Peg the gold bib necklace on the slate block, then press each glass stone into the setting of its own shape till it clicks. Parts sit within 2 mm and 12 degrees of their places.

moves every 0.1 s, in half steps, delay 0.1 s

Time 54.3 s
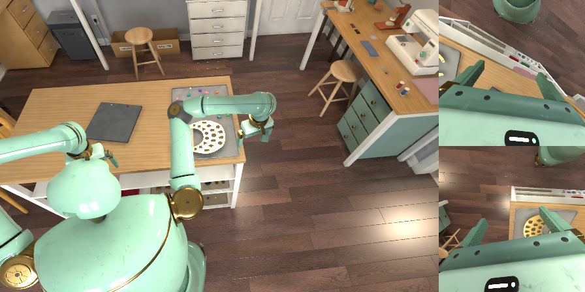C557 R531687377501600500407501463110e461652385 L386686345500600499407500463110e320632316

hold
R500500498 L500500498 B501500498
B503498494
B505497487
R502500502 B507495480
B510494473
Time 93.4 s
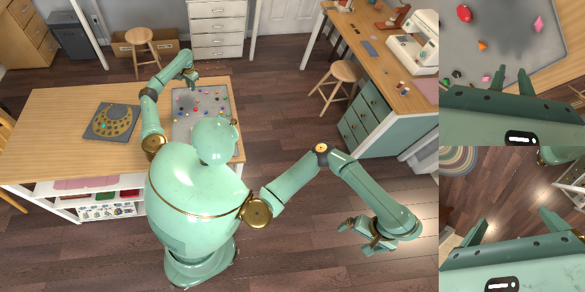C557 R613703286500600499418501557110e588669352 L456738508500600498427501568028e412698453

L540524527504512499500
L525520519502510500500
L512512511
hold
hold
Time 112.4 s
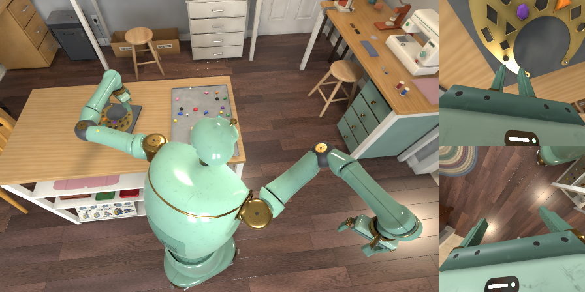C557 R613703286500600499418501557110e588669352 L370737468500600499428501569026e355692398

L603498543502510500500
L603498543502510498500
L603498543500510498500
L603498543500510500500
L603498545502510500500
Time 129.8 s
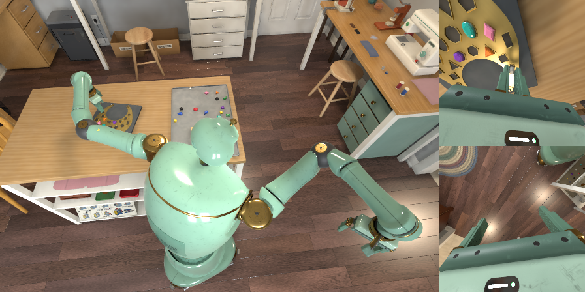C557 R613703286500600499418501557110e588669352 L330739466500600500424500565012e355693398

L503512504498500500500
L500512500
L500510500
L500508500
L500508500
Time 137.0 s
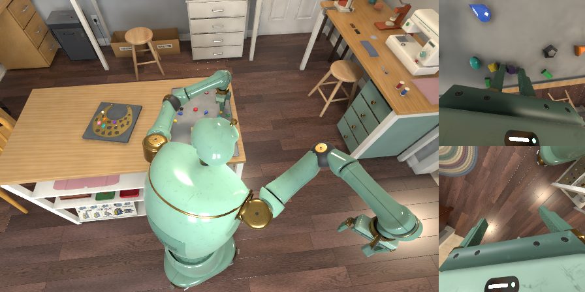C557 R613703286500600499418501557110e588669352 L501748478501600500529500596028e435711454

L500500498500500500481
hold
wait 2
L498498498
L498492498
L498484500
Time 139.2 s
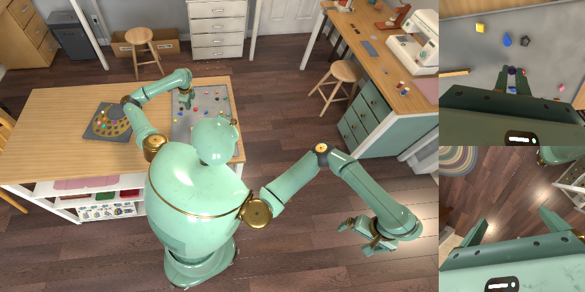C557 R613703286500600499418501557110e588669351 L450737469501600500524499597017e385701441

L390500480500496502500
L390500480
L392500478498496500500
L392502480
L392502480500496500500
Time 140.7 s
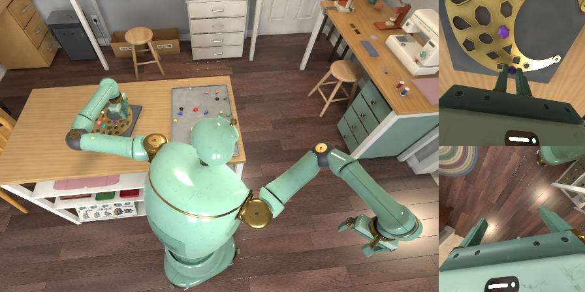C557 R613703286500600499418501557110e588669351 L365737453502600500516500599017e352689381

L415504485
L432510489500496502500
L455512494
L471508496
L486504498
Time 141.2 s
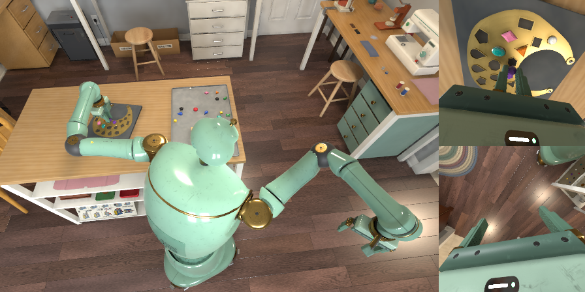C557 R613703286500600499418501557110e588669352 L345739449501600500513500599017e352692377

hold
hold
hold
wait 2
L502498500
hold
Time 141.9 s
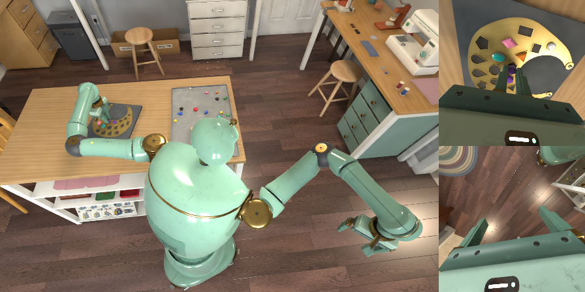C557 R613703286500600499418501557110e588669352 L343740449501600500513500599017e352692377

hold
L500500500
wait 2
L498500500498498500500
L498502502496498501500e501504508
L498506502
L500510500
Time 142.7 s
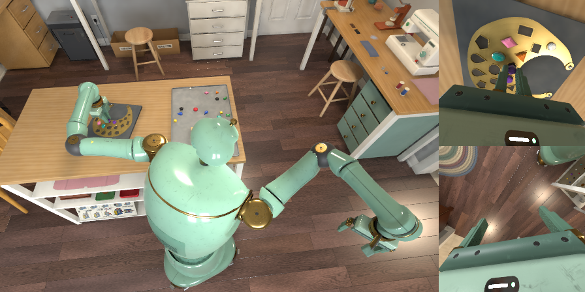C557 R613703286500600499418501557110e588669352 L343740449501600499512501599017e352692378

L500510498
L500508498
L500508500
L500510500
hold
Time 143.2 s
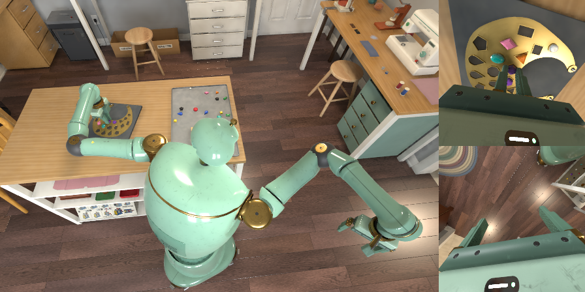C557 R613703286500600499418501557110e588669352 L343742449500600498512502599017e352694378

hold
hold
L498500500
hold
hold
hold
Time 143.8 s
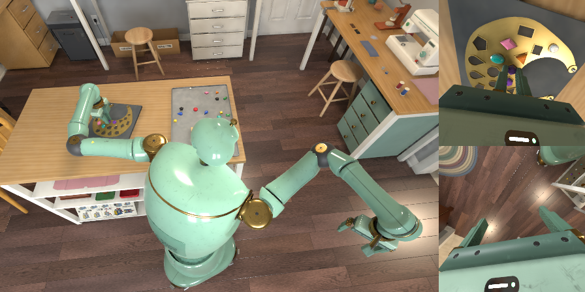C557 R613703286500600499418501557110e588669352 L343742449501600498512502599017e352693378

L500500500500500500514
L500500500500500500505
hold
L500500500
L500498500
L500492500
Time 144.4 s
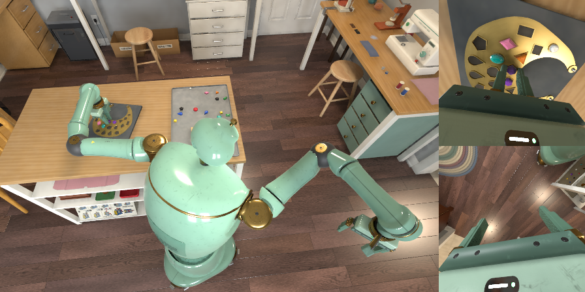C557 R613703286500600499418501557110e588669352 L343743449501600498512502599022e352693378

L500486500
L500482498
L506482499500500500513
L523484503
L543488508500498500500
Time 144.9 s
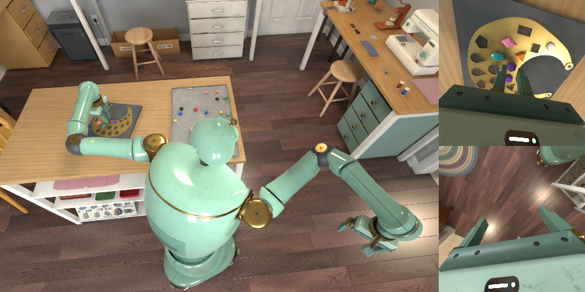C557 R613703286500600499418501557110e588669352 L343739449500600498512502599024e352691378

L564492514
L579494516500498500500e502490518
L591496518500498500500e501494524
L602498521500498498500
L604500520500496498500
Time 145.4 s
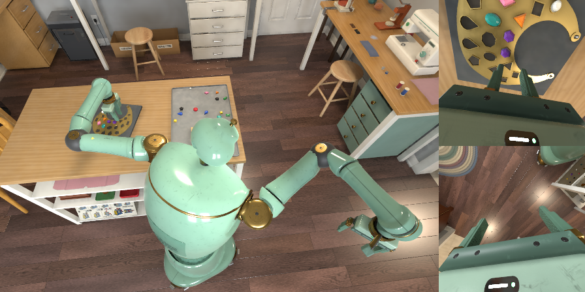C557 R613703286500600499418501557110e588669352 L361737453500600498510502599035e352688382

L604500520
L604498520500498498500
L602498521500498498500e512502559
L604498520e517508568
L604498520502498498500e522510572
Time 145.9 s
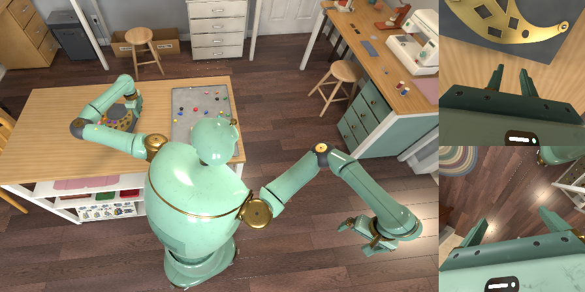C557 R613703286500600499418501557110e588669352 L388737459500600498507502600035e355685395

L602498521502496500500e526514575
L600498521e533524582
L602500521500498498500
L602498521500498498500
L602498521500496498500
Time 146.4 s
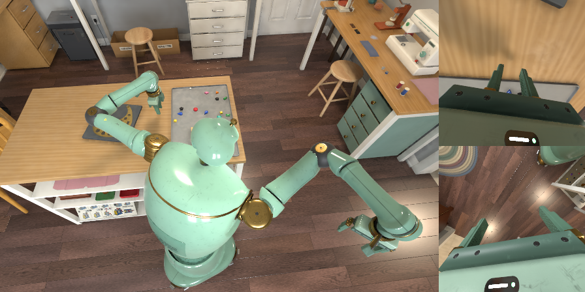C557 R613703286500600499418501557110e588669352 L418737465500600499505501600035e365693420

L602498521
L602498523502496500500
L602498521
L600500521500498500500
L591506518500498500500
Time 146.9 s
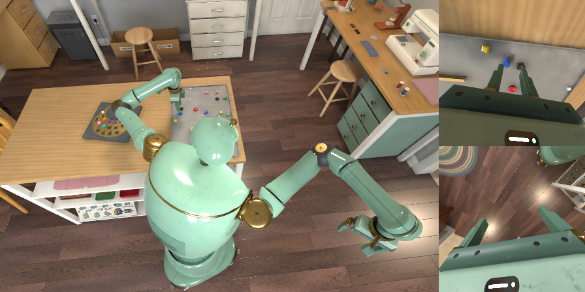C557 R613703286500600499418501557110e588669352 L442737471500600499502501600035e381703438

L575518516502496500500
L556524511
L537524507502498498500
L521518503
L508508501
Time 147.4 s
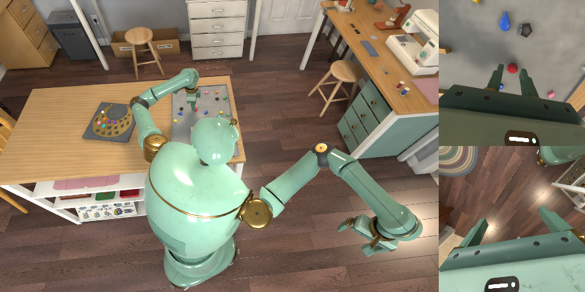C557 R613703286500600499418501557110e588669352 L461743475500600499500501600035e398709447

hold
hold
L498500500
L498502500500498500500
L498508502500496500500
L498514502500494502500
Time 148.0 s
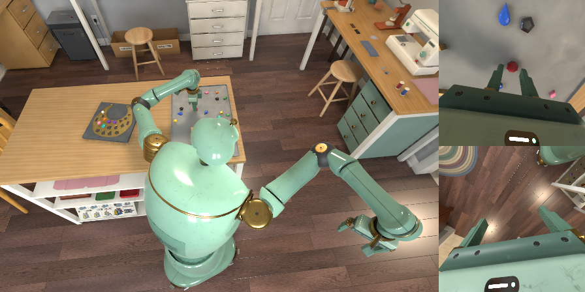C557 R613703286500600499418501557110e588669352 L462743475500600500499500600035e398709447

L498516502
L500514500
L500510500
L500506498
hold
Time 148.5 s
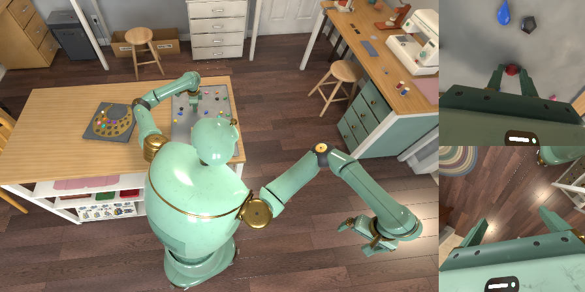C557 R613703286500600499418501557110e588669352 L461747475499600500497500600035e398711447

hold
L498500500500500498480
hold
L500498500500500500500
hold
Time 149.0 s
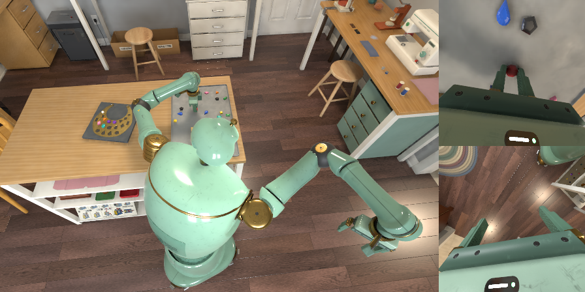C557 R613703286500600499418501557110e588669352 L461748475500600499497501600024e397711447

hold
L498494498
L498486498
L500478498
L498472498
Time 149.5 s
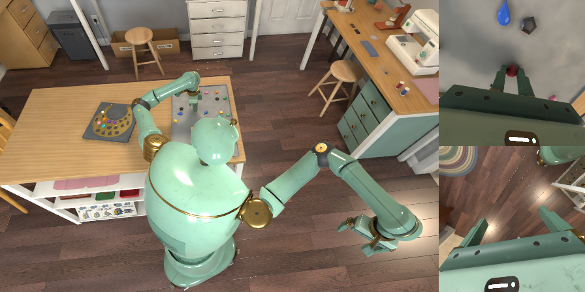C557 R613703286500600499418501557110e588669352 L461746475500600500497500600024e398710447

L485468494
L468466488
L447468481500502500500
L428474477500504500500
L414486473
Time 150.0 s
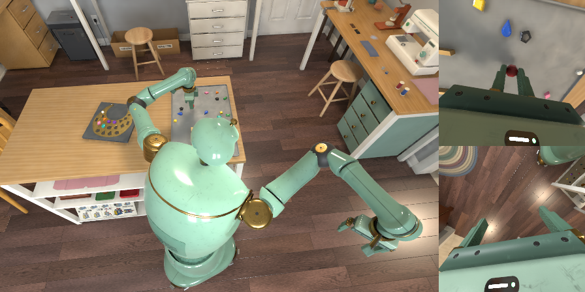C557 R613703286500600499418501557110e588669352 L455738473500600500497500600024e392705445

L405496470498504502500
L399498469498504502500
L399500467498504500500
L399500467500504500500
L399500467500504500500
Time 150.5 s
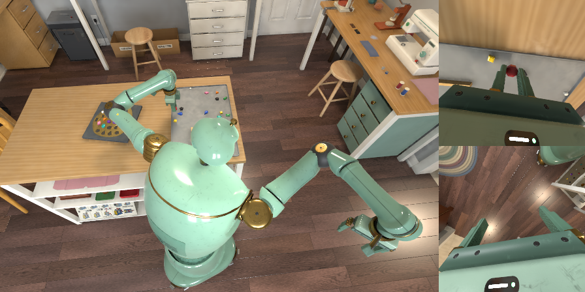C557 R613703286500600499418501557110e588669351 L428737465500600500501500600024e367694423

L399500467500504500500
L399500467e454466401
L399500469500504502500
L399500469
L399498469498504502500
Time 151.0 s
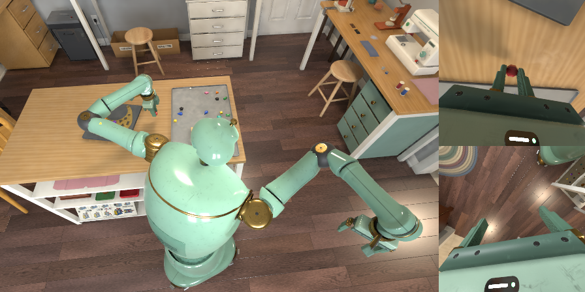C557 R613703286500600499418501557110e588669351 L404737457500600500504500600024e357686402

L399498469e483500422
L399500469500504500500e488510427
L399500469e490514429
L399500469500504502500e493516436
L399500469
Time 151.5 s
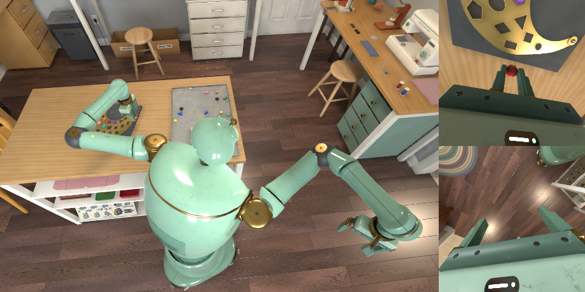C557 R613703286500600499418501557110e588669352 L378736449501600500507500600024e353686381

L401500471500502502500
L403498471500504502500
L418504475e500522472
L433508481500504502500
L454512486
